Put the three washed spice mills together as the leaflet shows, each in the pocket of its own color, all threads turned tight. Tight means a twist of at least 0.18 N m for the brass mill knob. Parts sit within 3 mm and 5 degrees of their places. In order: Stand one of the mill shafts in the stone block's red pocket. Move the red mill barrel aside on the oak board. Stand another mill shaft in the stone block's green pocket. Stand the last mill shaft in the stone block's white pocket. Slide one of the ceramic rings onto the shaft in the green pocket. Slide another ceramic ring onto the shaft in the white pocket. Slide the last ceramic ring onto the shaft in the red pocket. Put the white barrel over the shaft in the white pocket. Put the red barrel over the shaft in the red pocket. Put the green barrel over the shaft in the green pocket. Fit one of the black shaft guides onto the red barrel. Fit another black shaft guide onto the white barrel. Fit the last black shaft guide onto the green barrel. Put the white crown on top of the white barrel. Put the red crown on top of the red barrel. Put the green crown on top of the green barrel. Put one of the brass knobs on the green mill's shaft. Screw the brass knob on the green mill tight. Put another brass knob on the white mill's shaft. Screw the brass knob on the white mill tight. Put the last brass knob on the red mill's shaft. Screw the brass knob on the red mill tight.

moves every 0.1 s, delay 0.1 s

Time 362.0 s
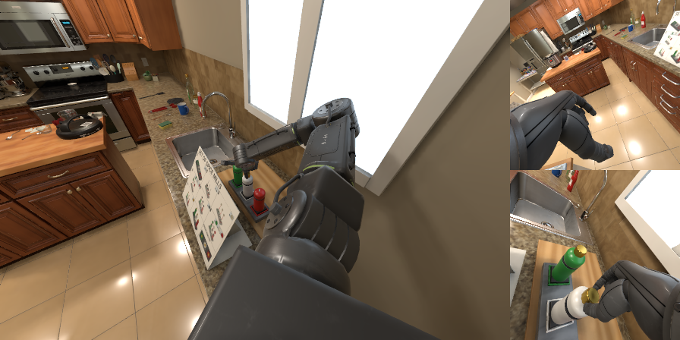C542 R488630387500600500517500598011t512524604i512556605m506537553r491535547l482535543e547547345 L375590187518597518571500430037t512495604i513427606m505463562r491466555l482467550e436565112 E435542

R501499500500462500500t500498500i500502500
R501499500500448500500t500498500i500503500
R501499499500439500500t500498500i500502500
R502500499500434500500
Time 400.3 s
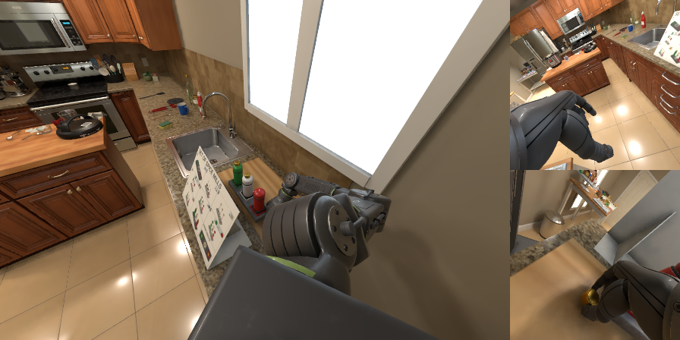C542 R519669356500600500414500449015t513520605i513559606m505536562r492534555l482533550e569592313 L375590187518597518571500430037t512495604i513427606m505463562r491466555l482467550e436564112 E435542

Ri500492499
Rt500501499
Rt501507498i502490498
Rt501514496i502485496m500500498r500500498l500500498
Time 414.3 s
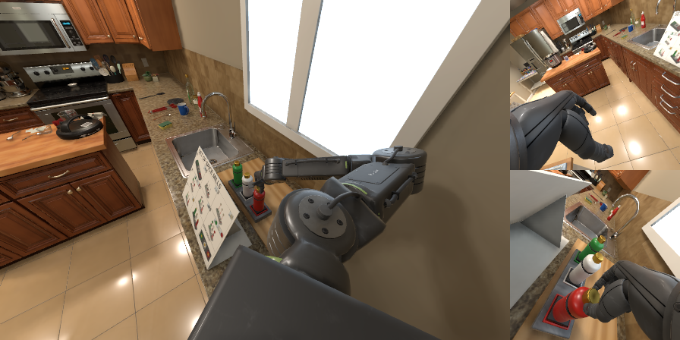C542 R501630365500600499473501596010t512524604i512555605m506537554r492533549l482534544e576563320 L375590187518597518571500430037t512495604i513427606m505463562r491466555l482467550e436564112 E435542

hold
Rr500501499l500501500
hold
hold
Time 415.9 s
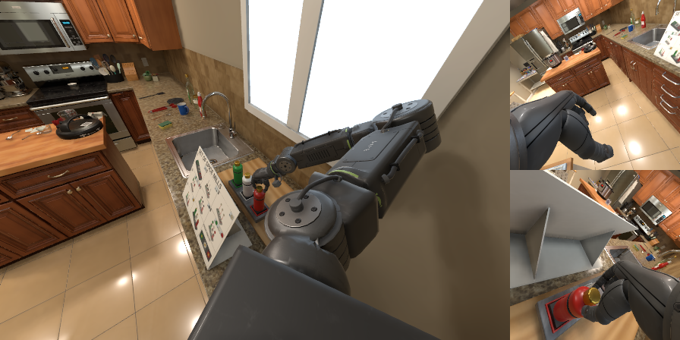C542 R502630365501600500409501542017t512519604i512560606m506538553r492535547l482535543e573541325 L375590187518597518571500430037t512495604i513427606m505463562r491466555l482467550e436564112 E435542

R499499499500446502500m500499504r500498502l500499501
R498498497499438502500m500499505
R498497498499439502500r500499502
R498497499500456502500l500500501
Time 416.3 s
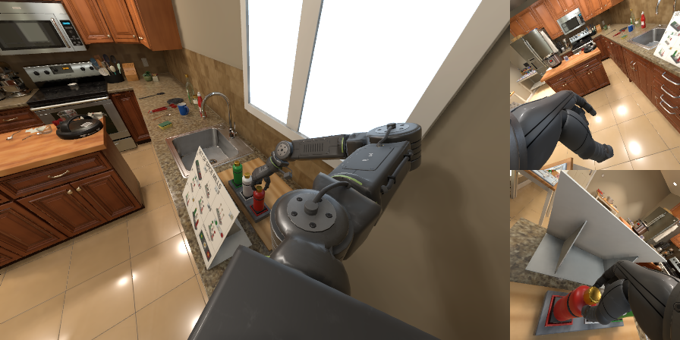C542 R502630366501600500401501487017t512519604i512561606m506537556r492533549l482534544e573552326 L375590187518597518571500430037t512495604i513427606m505463562r491466555l482467550e436564112 E435542

R499498500500476501500m500500502r500500502l500500502
R500499499r500501504l500500503
Rm500500504r500500504
Rr500500504l501499503
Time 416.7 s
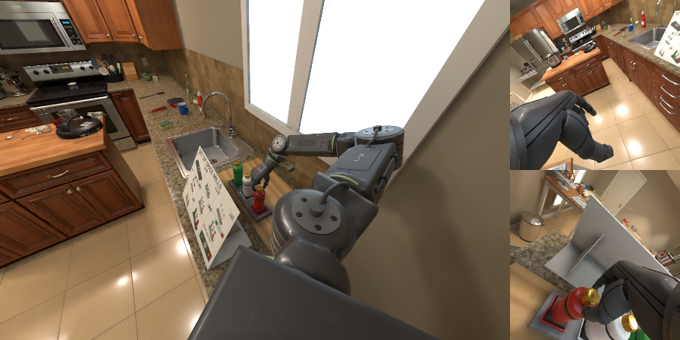C542 R502630366500600500409500459017t512519604i512561606m506536559r492534552l481534546e569556330 L375590187518597518571500430037t512495604i513427606m505463562r491466555l482467550e436564112 E435542

Rm500500502l501499503
Rm500500501
Rt500504500i500495500m500500501
R500500499500501500500t500505500i500494500
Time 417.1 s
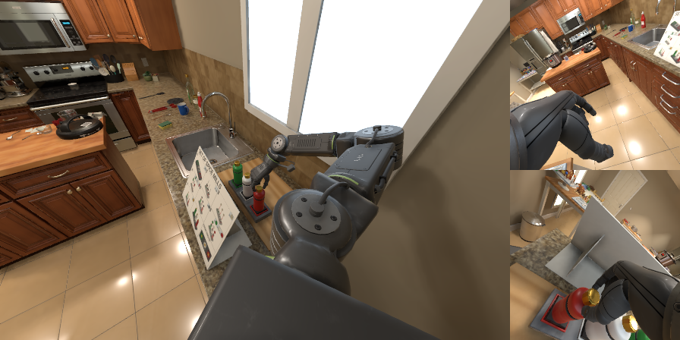C542 R501630366500600500409500459017t512519604i512560606m506536561r492533555l482533550e569556330 L375590187518597518571500430037t512495604i513427606m505463562r491466555l482467550e436564112 E435542

R500500499500503500500i500494500
R501500499500504500500t501500500i500497499
R501500499500509500500t501506499i501492498
R501500499500521500500t501513497i502487496m500500498r500500498l500500498
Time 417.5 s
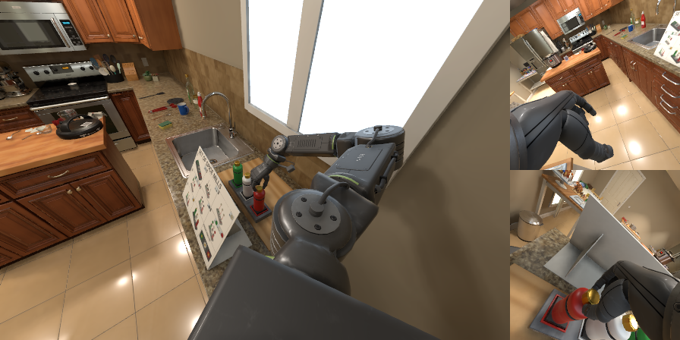C542 R501630366500600500408500461013t512521605i512557606m506536562r492533555l482533550e569555330 L375590187518597518571500430037t512495604i513427606m505463562r491466555l482467550e436564112 E435542

R501500499500535500500t502517495i503484495m500500497
R502500499500550500500r500500497
R502499500500555500500i503484495m500500497l501500498
R502499500500548501500i502484495m500500497r500500498
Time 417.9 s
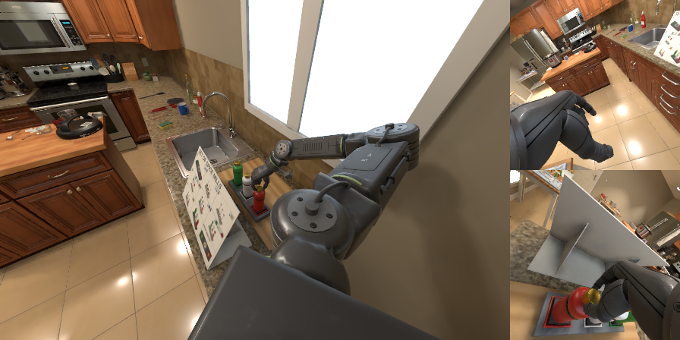C542 R501630366501600500400501499009t511524604i514555605m506536559r492533553l482533548e573552326 L375590187518597518571500430037t512495604i513427606m505463562r491466555l482467550e436564112 E435542

R501499500500537501500r500500498l500500498
R500500499500528501500m500500497r500500498l500500498e484461509
R499500498500523501500
R499499497500522501500t504515496m500500497r500500498l500501498e503501496
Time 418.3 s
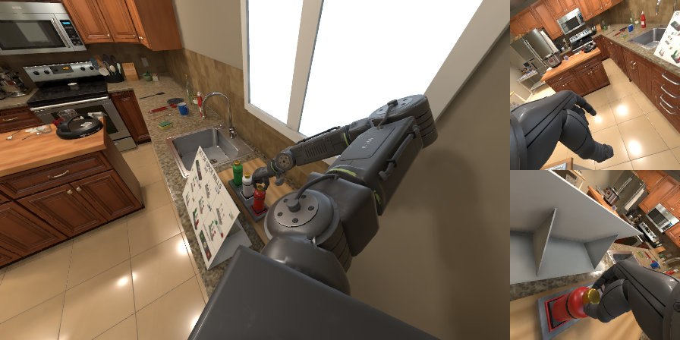C542 R502630366501600500409501541010t511524604i514555605m506536556r492533550l482533545e571539326 L375590187518597518571500430037t512495604i513427606m505463562r491466555l482467550e436564112 E435542

R500499497500526501500
R501500499500539500500e526545479
R501500500500553500500t505515495m500501499r499501499l500501499
R500500501501563500500
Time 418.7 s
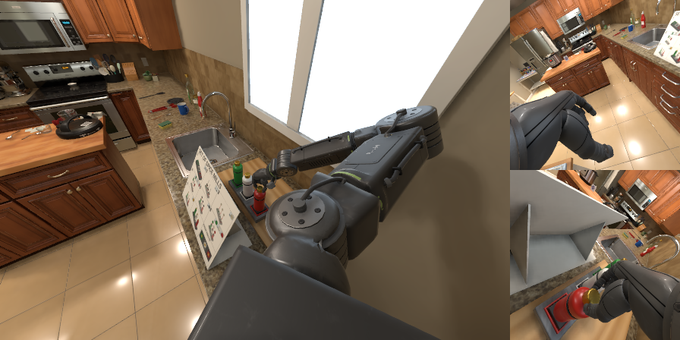C542 R502630365501600499426502567010t511523604i514555605m506536553r492533549l482534544e574543323 L375590187518597518571500430037t512495604i513427606m505463562r491466555l482467550e436564112 E435542

R500499502502561500500
R499499502502544500500e492529509
Rr500501499
hold
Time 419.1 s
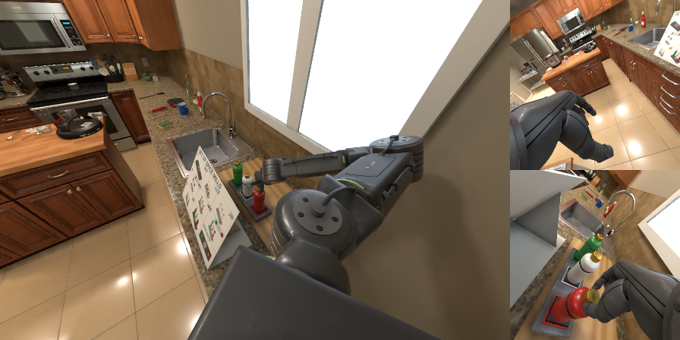C542 R501630365500600500477500597010t513523604i513555605m506537553r491534548l482535543e576558322 L375590187518597518571500430037t512495604i513427606m505463562r491466555l482467550e436564112 E435542

hold
hold
R501499499500499500500t503514496i501486496r500501500
R501499499500496500500t501506499i500494499
